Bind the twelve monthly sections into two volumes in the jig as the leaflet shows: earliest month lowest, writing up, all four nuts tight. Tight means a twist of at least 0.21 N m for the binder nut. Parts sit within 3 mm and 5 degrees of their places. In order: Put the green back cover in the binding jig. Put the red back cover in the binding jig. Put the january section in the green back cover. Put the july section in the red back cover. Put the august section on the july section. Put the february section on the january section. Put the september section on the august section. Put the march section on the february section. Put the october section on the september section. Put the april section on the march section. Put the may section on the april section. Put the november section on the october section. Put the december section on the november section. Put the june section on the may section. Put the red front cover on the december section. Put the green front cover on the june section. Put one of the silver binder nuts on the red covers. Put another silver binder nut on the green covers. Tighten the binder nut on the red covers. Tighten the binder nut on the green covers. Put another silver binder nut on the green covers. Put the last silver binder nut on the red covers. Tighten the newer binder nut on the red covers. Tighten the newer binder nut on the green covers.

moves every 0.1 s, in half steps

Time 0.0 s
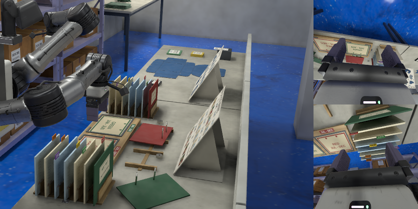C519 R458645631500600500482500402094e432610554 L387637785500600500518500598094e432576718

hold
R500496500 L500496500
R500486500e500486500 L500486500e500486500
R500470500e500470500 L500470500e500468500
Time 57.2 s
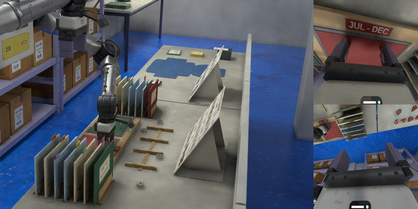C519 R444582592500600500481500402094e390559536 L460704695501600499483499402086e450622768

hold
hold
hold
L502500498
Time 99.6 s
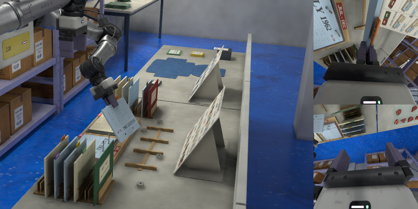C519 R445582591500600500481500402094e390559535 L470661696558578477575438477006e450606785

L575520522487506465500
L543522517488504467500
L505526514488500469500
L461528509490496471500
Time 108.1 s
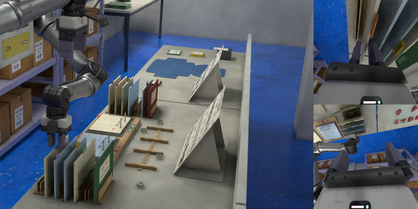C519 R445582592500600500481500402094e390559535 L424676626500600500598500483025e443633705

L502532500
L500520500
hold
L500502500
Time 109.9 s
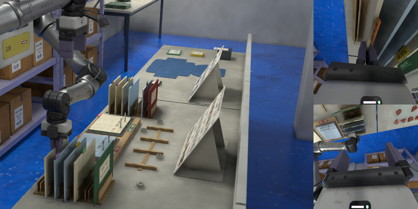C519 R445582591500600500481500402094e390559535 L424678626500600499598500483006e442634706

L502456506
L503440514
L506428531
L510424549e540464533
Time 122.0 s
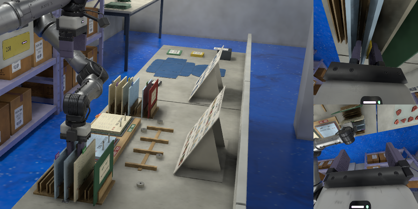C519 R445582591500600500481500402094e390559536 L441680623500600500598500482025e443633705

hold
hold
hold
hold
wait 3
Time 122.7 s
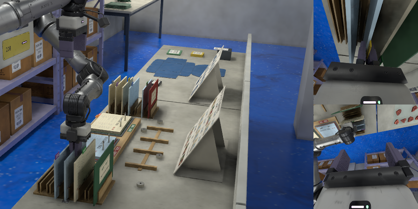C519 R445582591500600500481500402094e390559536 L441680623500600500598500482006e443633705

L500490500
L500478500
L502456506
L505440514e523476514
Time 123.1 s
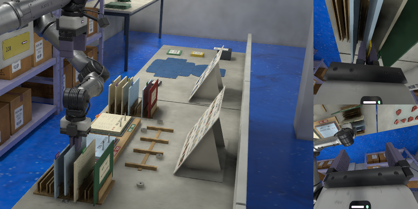C519 R445582591500600500481500402094e390559536 L441673624500600500598500482006e445631705

L508426531e530474526
L510424549e533478541
L515434569498500500500e543470563
L518448586e546464582
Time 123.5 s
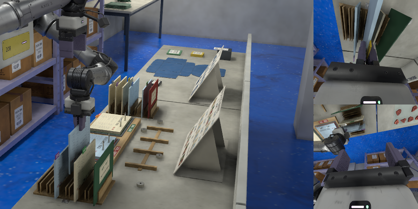C519 R445582591500600500481500402094e390559535 L443658636501600499598499482006e452626714

L521464598498500502500e535476597
L520478604498500502500e522490606
L520488608496500502500e512494613
L522490610496500502500
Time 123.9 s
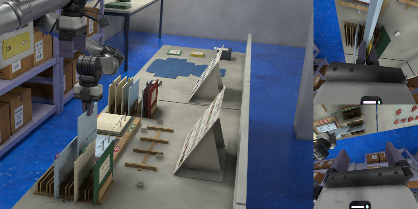C519 R445582591500600500481500402094e390559535 L447654658500600496598499482006e457622736

L522492610496500502500
L520492606496500502500
L521494598496500496500
L521498588495500490500
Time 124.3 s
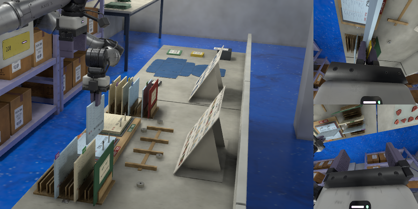C519 R445582592500600500481500402094e390559535 L451652680502600493598497483006e454619761

L523504572493500481500
L522510558492502473500
L521514544490502467500
L521518538489502465500e461508559
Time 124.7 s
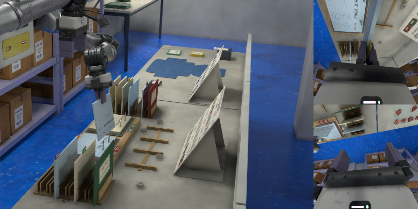C519 R445582591500600500481500402094e390559535 L456655692522596486595475482006e448617778

L523522536489502463500e456514557
L523524538489502463500
L525526538491502463500
L527530536491502463500
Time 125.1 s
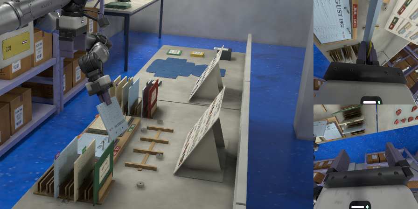C519 R445582592500600500481500402094e390559535 L461660700547586479585449483006e438619790

L529534536489502463500
L529534536489504461500
L529536536489504461500
L524536532491502463500
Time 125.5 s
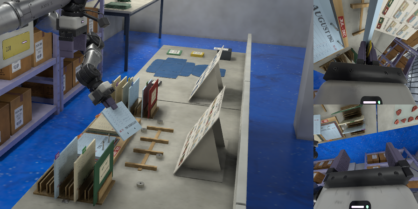C519 R445582592500600500481500402094e390559535 L466667706566570472569429486006e428621799

L504536522493500465500
L483532509494496467500
L452528494494494469500
L431524485496492470500e457560479
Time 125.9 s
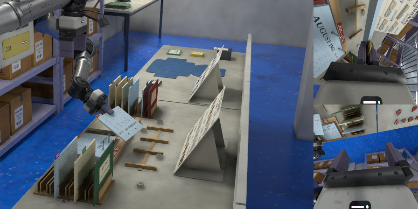C519 R445582591500600500481500402094e390559535 L461674708583548471547412491006e418628801

L415524478498490470500e454568466
L412522473498488468500e449574458
L410524471496488468500e443574454
L414526473496488470500e443566452
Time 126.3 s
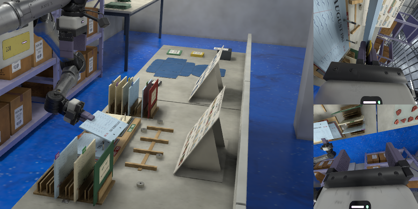C519 R445582591500600500481500402094e390559535 L442680703594527478527404495006e408643792

L429528479496490474500e451552454
L449530484496492478500e463540461
L473530490497496484500
L488526495499500490500
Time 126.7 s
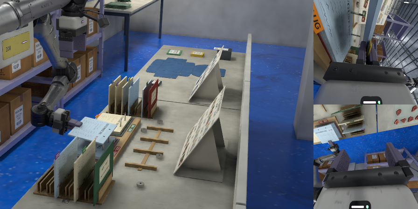C519 R445582591500600500481500402094e390559535 L433686699598513483513401498006e400652784

L498518500500500494500
L500510500500500496500
L500504500
hold
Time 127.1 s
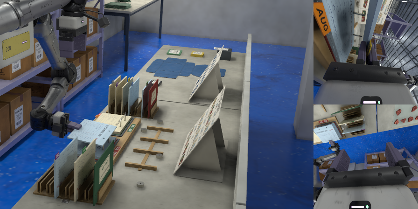C519 R445582591500600500481500402094e390559535 L432688699598510482510401498006e399653783

hold
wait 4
L500502502
L500504502498502498500
L500510502
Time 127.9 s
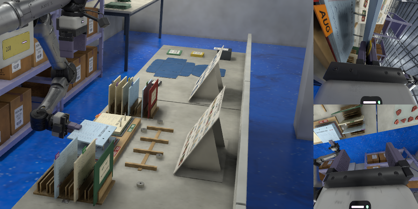C519 R445582591500600500481500402094e390559535 L432689700598510482510400499006e399653783

L500514500
L500514500
L500514500
L500516500
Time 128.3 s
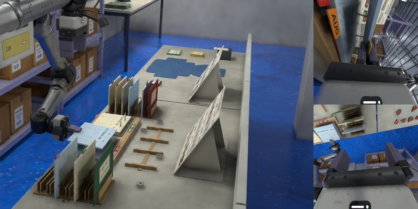C519 R445582591500600500481500402094e390559535 L432692700598510482510400499006e398654782

L500516500
L500516500
L500514500
L500508500
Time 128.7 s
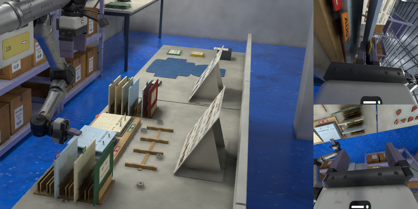C519 R445582591500600500481500402094e390559535 L432695700598510482510400499006e398654781

hold
L500500500
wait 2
L500506500
L500514500
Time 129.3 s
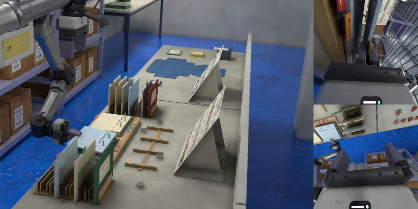C519 R445582591500600500481500402094e390559535 L432697700598510482510400499006e397655781

L500518500
L500516500502500500510
L500510500500500500507
L500504500500500500500
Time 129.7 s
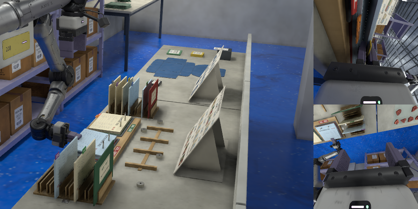C519 R445582591500600500481500402094e390559535 L432700700598510482510401498006e397655779

hold
hold
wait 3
L496500500
L488498501
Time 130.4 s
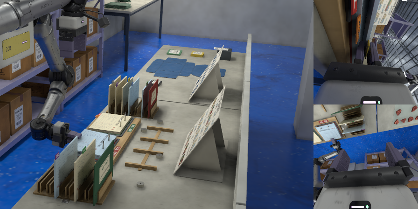C519 R445582591500600500481500402094e390559535 L432699700598510482510400498013e397656779

L474496504e494500504
L465490509e491498507
L465480515500500502500
L470468522502498506512
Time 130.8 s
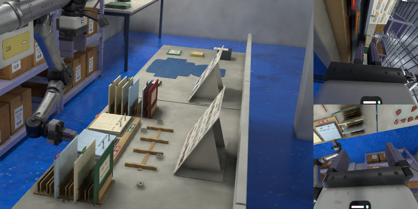C519 R445582591500600500481500402094e390559535 L426697701598511481511401498013e395655781

L489462535503498512500
L514458549505496518500
L541462565506496527500
L557468574508496531500e537428573
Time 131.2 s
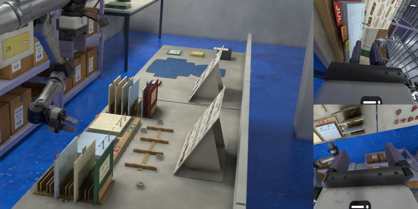C519 R445582591500600500481500402094e390559535 L426690709596522484522402496025e396646793

L564472579510496533500e543418571
L564472579510494533500e537414567
L562472579509494535500e531408563
L560472579510496533500e528402558
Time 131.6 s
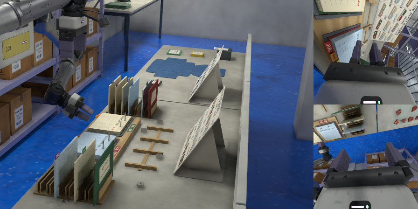C519 R445582591500600500481500402094e390559535 L439684727588546490545411491025e404628808

L560474579512496533500
L556474580512496531500
L554472582512496529500
L550470584512496529500
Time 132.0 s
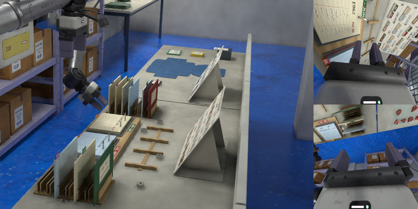C519 R445582591500600500481500402094e390559535 L453677746573568497567427486025e407607818

L548470588512496527500
L547470590512498525500
L546470588514498525500
L546468588514498525500
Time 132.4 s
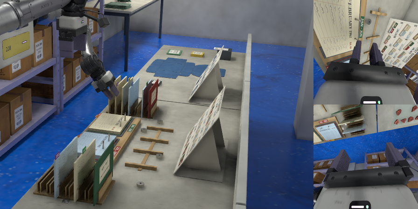C519 R445582592500600500481500402094e390559535 L463670765559581505580443481025e404590824

L546468588514498525500
L544470588514498525500
L543470590514500525500
L539470591512500525500
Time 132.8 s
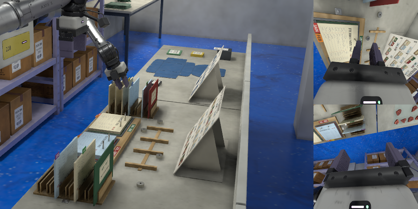C519 R445582591500600500481500402094e390559535 L472664784543589514589461477025e401581826

L529476594506500527500
L515484597502500526500
L503488598494498524500
L494494602490498525500
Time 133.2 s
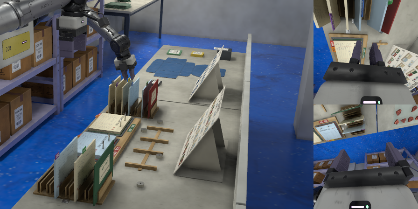C519 R445582591500600500481500402094e390559535 L476660805525596515595478477025e398576827

L488496603486498525500
L486498599486496523500
L487502593486496521500
L490512579487498519500
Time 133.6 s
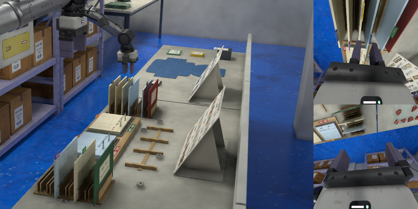C519 R445582592500600500481500402094e390559535 L473659827508600505598493481025e397575827

L493530560491498515500
L495546538495498510500
L497560518
L500564506500500502500
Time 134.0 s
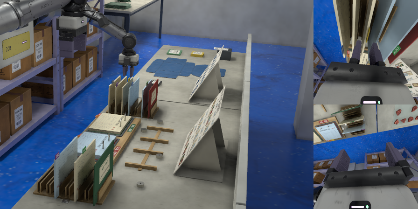C519 R445582591500600500481500402094e390559535 L472666836501600500598499483025e401581826

L500558500
L500546500
L500532500
L500520500
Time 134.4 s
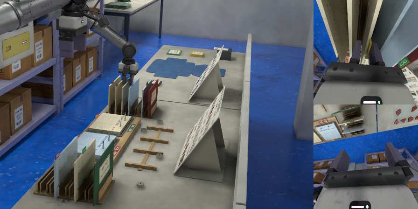C519 R445582591500600500481500402094e390559535 L471678836500600500598500482025e405587824

hold
hold
hold
L500500500500500500475
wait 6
